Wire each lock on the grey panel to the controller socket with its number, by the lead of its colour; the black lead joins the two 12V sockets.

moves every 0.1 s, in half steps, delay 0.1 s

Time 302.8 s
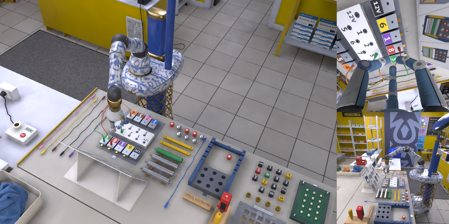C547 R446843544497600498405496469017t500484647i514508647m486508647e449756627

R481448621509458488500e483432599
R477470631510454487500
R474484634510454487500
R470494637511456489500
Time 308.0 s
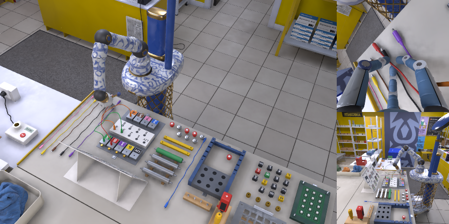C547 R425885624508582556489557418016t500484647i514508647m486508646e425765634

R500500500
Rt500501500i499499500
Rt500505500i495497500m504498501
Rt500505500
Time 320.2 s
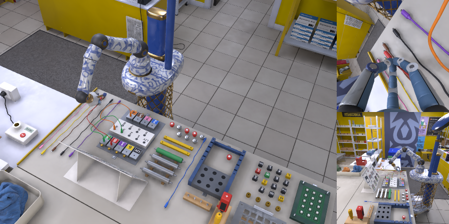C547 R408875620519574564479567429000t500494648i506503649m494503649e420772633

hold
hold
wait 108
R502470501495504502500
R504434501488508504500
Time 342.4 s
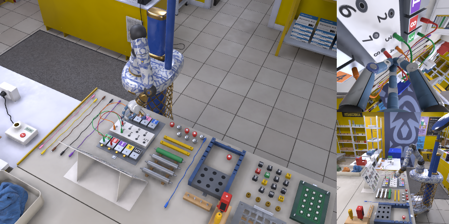C547 R454867574437576482426435484000t500494648i506503649m494503649e474752627

R500502500
hold
R500502500
hold
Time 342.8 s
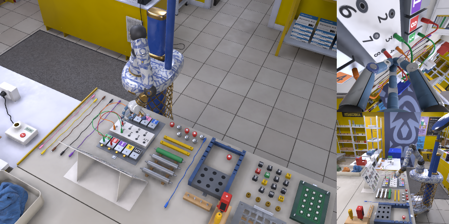C547 R454868574437576482426435484000t500494648i506503649m494503649e475752627

R500502500
R499502502
R499504502
R500500500
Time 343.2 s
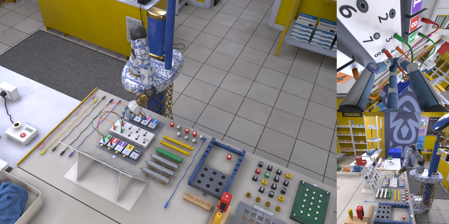C547 R454868575437576482426435484000t500494648i506504649m495504649e475752627

hold
hold
hold
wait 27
R498500499
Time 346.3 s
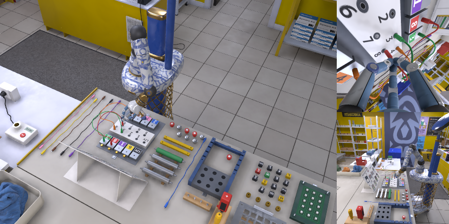C547 R454868575437576482426435484000t500494648i506504649m495504649e475752627

R498498499501500503500
R499494497
R501490498
hold
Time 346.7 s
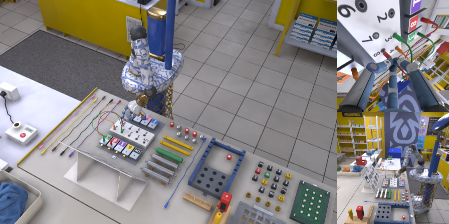C547 R454867574437575482427434483000t500494648i506504649m495504649e475752627

hold
hold
hold
hold
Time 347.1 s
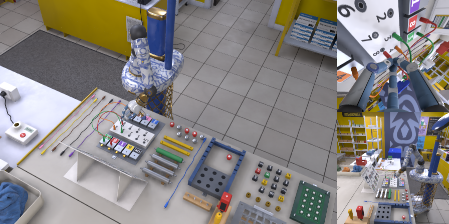C547 R454867574437575482427434483000t500494648i506503649m495504649e475752627

hold
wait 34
R499500497
R499502497
hold
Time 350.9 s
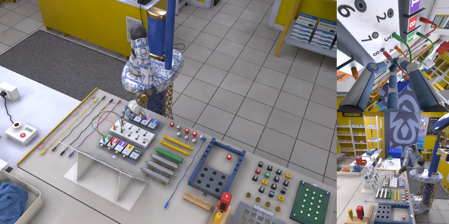C547 R454867574437575482427434483000t500494648i506504649m495504649e475752627

hold
R499502502
hold
R500502500
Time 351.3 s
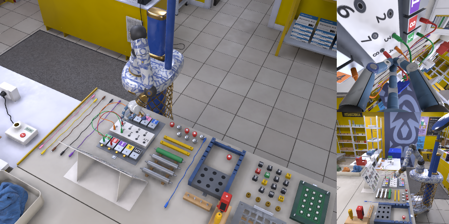C547 R453867574437575482427434483000t500494648i506504649m495504649e475752627

R500502500
hold
hold
R500502500
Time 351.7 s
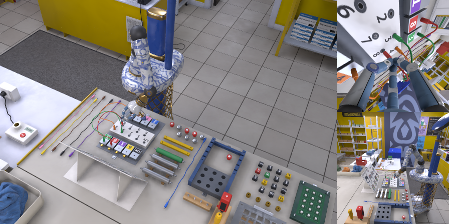C547 R453868574437575482427434483000t500494648i506504649m495504649e475752626

hold
R500502500
hold
R499502502
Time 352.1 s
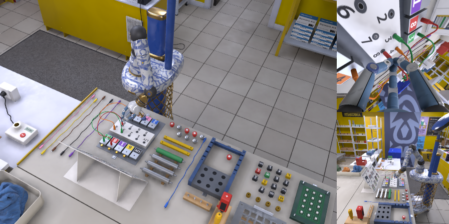C547 R453868574437575482427434483000t500494648i506504649m495504649e475753626

R500504500
hold
R500504500
R500500500
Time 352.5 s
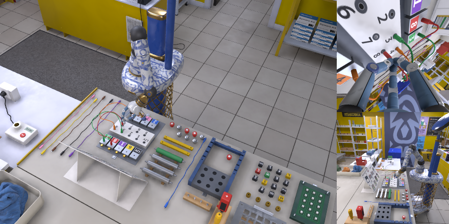C547 R453869574436575482427434483000t500494648i506504649m495504649e475753626

R500498500
hold
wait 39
R499500502
R499502502
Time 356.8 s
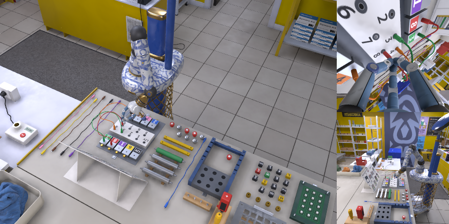C547 R454868574437575482427434483000t500494648i506504649m495504649e475753626

R501506503
R501508503
R501510503
R501512503
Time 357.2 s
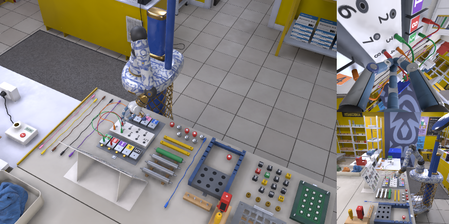C547 R454869574436575482427434483000t500495648i506504649m495504649e475753626

R501512503
R500510500
R500508500
R498500499t500509495i487491492m514490491
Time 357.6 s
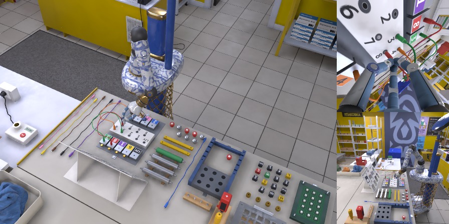C547 R454870575436575482427434484000t500495648i506505649m495505649e476754625

Rt500508496i488492493m512491492
Ri488491493m513490492
Rt500510495i486491492m514490491
Rt500511494i485490491m515489490
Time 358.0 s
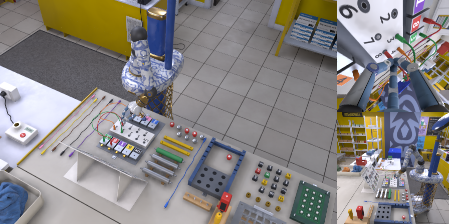C547 R454870575436575482427434484000t500495647i506505649m495505649e475753625

Ri484490490m516489489
Rt500512493i483489489m518488488
Rt500513492i482488488m519487487
Rt500514492i481488487
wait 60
R501500498t500512493i482489488m518488487
R499498497501500498500t500506495i489493492m511492491
R494496498500500494500t500498498i499498496m501498496
R492494499503498488500t500494499i504501498m496501498
R492496499506498479500i504502499m496502499
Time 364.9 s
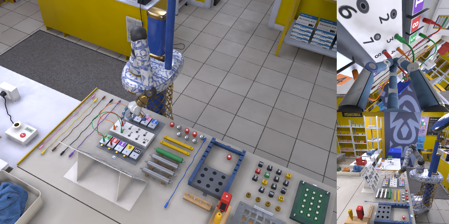C547 R453869574439577482425436483000t500492647i507504647m493504648e473752627

R492498499509500471500i503503499m497502499
R492500499511500468500i501502500
R493502497509500467500i500501500m499501500
R494504498509500467500
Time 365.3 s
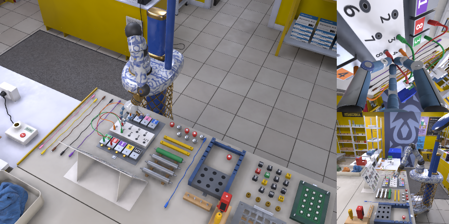C547 R452869574453587487415451479007t500489646i510506646m490506646e467750630

R493508497511500468500
R493510497511498468500
R493510497509500467500m501500500
R493510497509500467500
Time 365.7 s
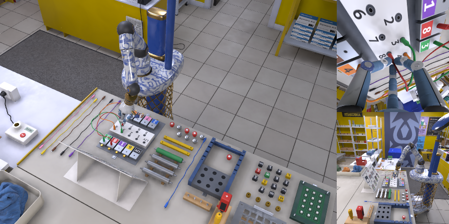C547 R452871574477597494406476476008t500488646i510506646m489506647e453751632

R494512498510500469500
R496508499506500479500
hold
Ri500499501m500499500
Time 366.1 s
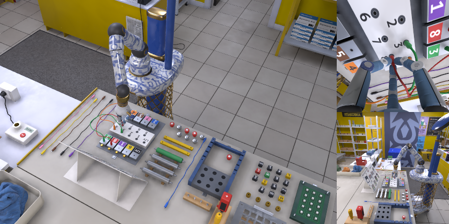C547 R451873574494600499403494476008t500488646i510506646m490506647e444754633

hold
hold
hold
R503502503t500504500i499499499
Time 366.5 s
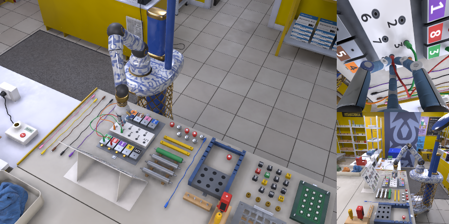C547 R451873574495600498403494476008t500488646i510506647m490506647e444754633

R505502504t500505500
R505506504t500503499i495497498m504497498
R502510501t500505497i490494496m508495496
R500512500t500505497
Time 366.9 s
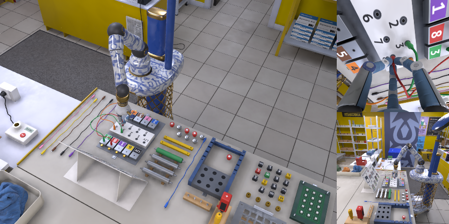C547 R452873574495600498403494476006t500490647i509506647m490506646e444753633

R499516502m508495496
R499518502
R499520502
R499518502
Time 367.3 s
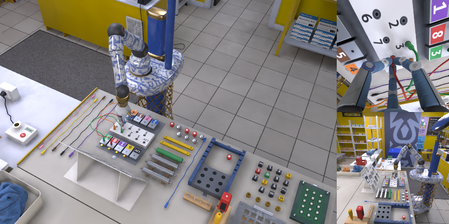C547 R452874574495600498403494476005t500490647i509505647m490505646e444754632

R501520503
hold
hold
R501510503
R501502503t500502499i495497497m506497498
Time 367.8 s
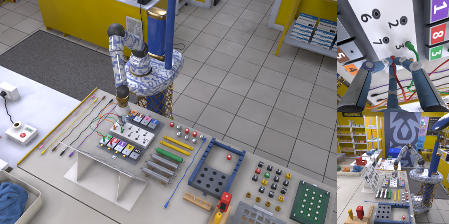C547 R452874574494600498403494476005t500490646i509505647m490506646e444754632

R501500503t500498499i500500498m501500499
R501496503t500495500i504502499m498501500
R506480502t500495500i504502500m497502500
R512462503i504502501
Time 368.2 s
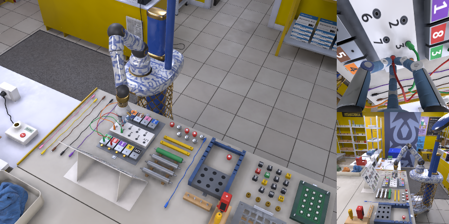C547 R452873574495600498403494476010t500487646i511506646m489507646e445753633

R528442506i502501500e512472530
R538428513501498498500
R526414521502494494500
R505408532504488489500
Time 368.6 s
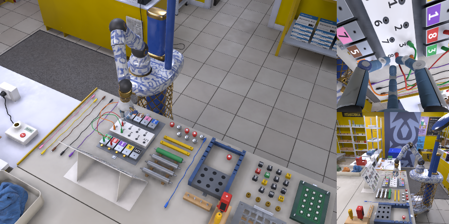C547 R458860576495600498403495474015t500485646i513508646m487508646e448746642

R480430557509476478500
R462462580515464467500
R453488593519456462500
R452500595521456463500e433516538
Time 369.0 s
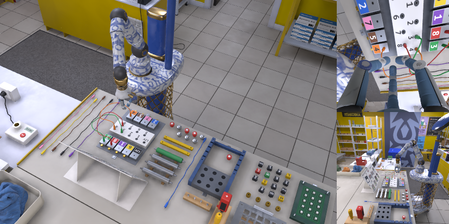C547 R454848589512599506411513456015t500485646i513508646m487508646e443742655

R452508595525456465500
R452516595528456466500
R452526591531456469500
R456540584532456472500
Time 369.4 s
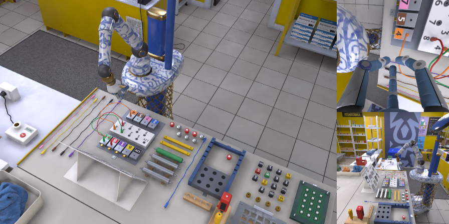C547 R445850609530591528435541436015t500485646i513508646m487508646e429748659

R462570565531460476500
R469598541527466480500
R478612517521474489500e437602430
R487610501516480493500
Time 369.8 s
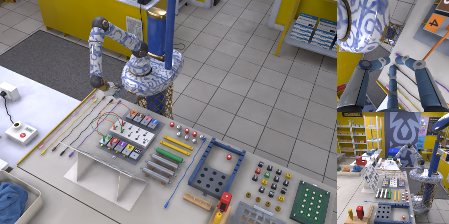C547 R437865622533578554461563433015t500485646i513508646m487508646e414765648

R490590492
R492566488
R495534491499498502500
hold
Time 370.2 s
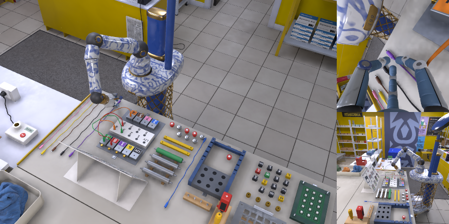C547 R435882620532574560466567434015t500485646i513508646m487508646e410778640

R500502500
hold
hold
hold
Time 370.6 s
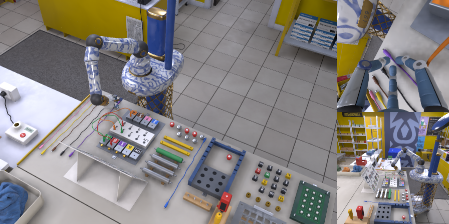C547 R435882620531574560466567434015t500485646i513508646m487508646e410778640

R500500504500502500500
R499504508
R499506513500502500500
R500506511500502500500
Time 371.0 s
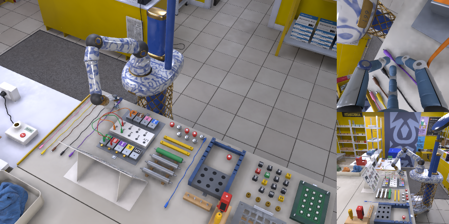C547 R435883621531574559466567434015t500485646i513508646m487508646e410777640

R501506509
R502506507
R502508505
R501508503
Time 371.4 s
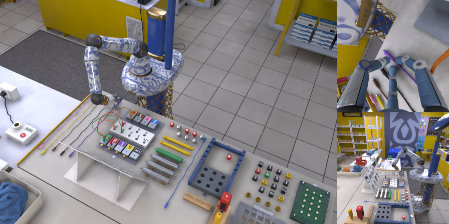C547 R435884623532574559465567435015t500485646i513508646m487508646e410778641

R501506503
R500506500
R500506500
R500498500i499501501m500501501
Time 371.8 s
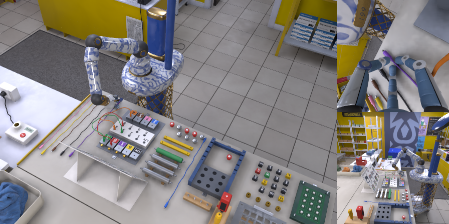C547 R436885623532574559465567435014t500485646i513506646m487506646e409778641

hold
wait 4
Rt500502500i497499500m503499500
R501500503t500504500i496497500m505498500
R501502503i495497500m505497500
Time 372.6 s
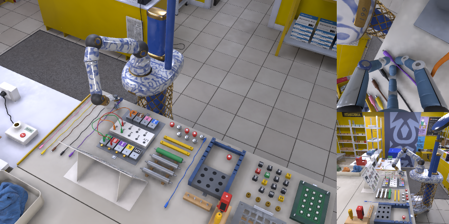C547 R436885623532574559465567435012t500486646i511507647m488507647e410778641

R502506501t500504501i495497500m505497500
R500506500t500504501i495497500m505497500
R500506500t500505500i495498500m505498500
Rt500506499i493498499m506498499
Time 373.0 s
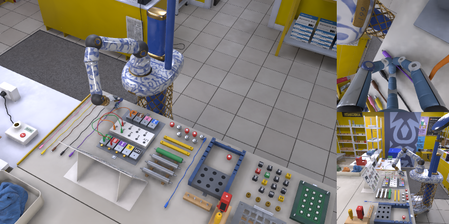C547 R436886623532574559465567435002t500490647i508503647m492503647e409778640

Rt500507499i492498499m507498499
R501494503t500508499m504501499
R501484503t500505498i494500498m505500498
R501472503t500509495i489495494m512496494
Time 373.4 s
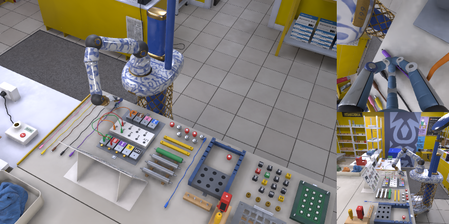C547 R436885623532574559465567435000t500491649i507502649m492502649e410778640

R500462500t500512493i485492490m516492491
R500458500t500513494i484491490m517491491
R500460500t500513494i483491490m517491490
R500474500t500514493i482490489m518490489
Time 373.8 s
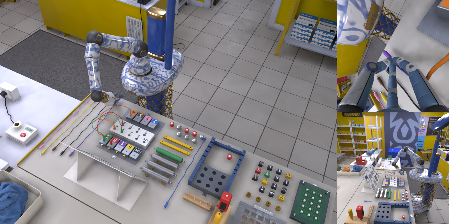C547 R436877623532574559465567434000t500493648i506503649m494503649e412771644

Rt500514492i480489488m519490488
Rt500515492i480489487m520489487
hold
hold
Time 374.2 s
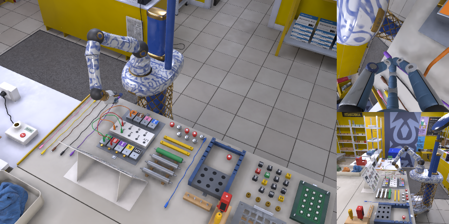C547 R436875623532574559465567434000t500494648i506503649m494503649e412771644

hold
hold
hold
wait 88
R475498514
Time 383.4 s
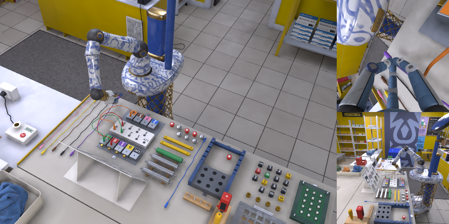C547 R436875623532574559465567435000t500494648i506503649m494503649e412771644

R446498528e481500531
R416492540
R399482538497502501500
R397450516492506503500
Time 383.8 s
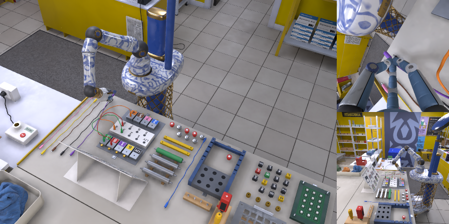C547 R423874629532574559465567434000t500494648i506503649m494503649e410771649

R406420489489510506500
R423398461486512509500e518462531
R439390446485512511500e522464520
R455388433482514512500e527466508
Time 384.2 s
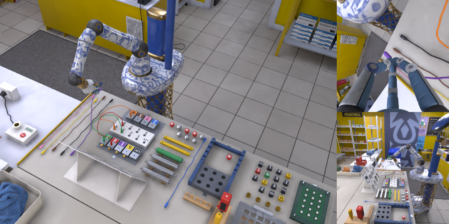C547 R403854624532582548456558431000t500494648i506503649m494503649e412762659

R468394423479518515500e530470501
R483402412475522520500e535468499
R499410405472526523500
R516422399471528525500
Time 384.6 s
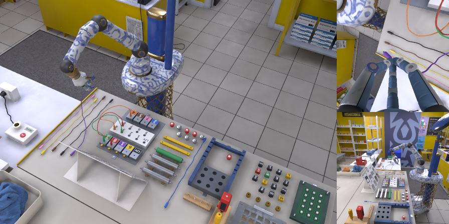C547 R399834606526592528439538431000t500494648i506503649m494503649e419756659

R530432396469530529500
R543446395469532531500
R556460395470532533500
R569476396474530535500
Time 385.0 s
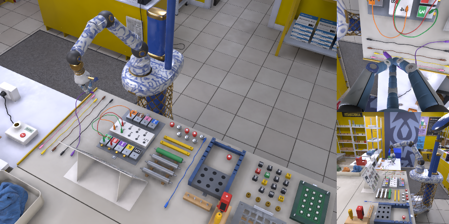C547 R406823584508600504419509442000t500494648i506503649m494503649e431748656

R579488398475530535500e561476477
R585500402478530534500
R593508405481528533500
R599516406482526534500
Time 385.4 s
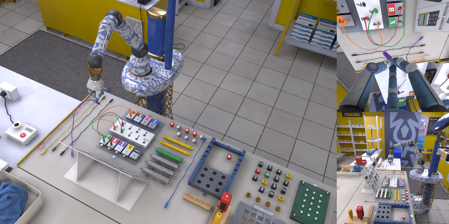C547 R420822566486599492410484459000t500494648i506503649m494503649e440745651

R603522407484526537500
R601530411486526535500
R601536411488526536500
R597548411488526536500e575574390
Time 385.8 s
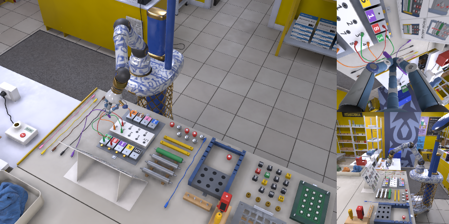C547 R440826547461591488411459478000t500494648i506503649m494503649e453748636

R588562416490526537500e580594388
R556592438494522532500e569600405
R525616463496516526500e553594426
R500628485497510518500
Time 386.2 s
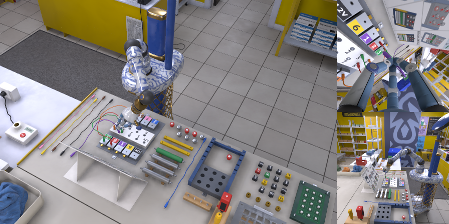C547 R453841532439579493421439496000t500494648i506503649m494503649e467766614

R489622496497506512500
R490598503
R497570503
R499538502
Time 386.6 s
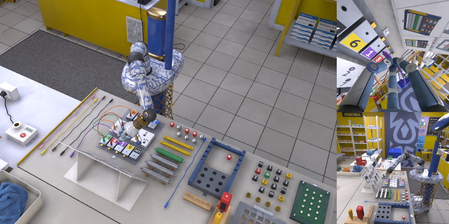C547 R452864531434575494425433500000t500494648i506503649m494503649e472781604

R500514500
hold
hold
hold
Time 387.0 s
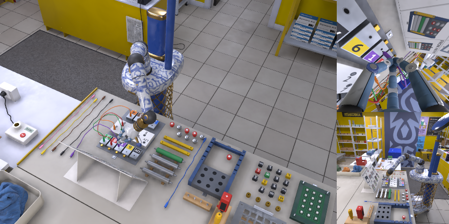C547 R452866531434575494425434500000t500494648i506503649m494503649e472782604

hold
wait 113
R500502500498500499500
R500502500496500500500
R500502500494500500500
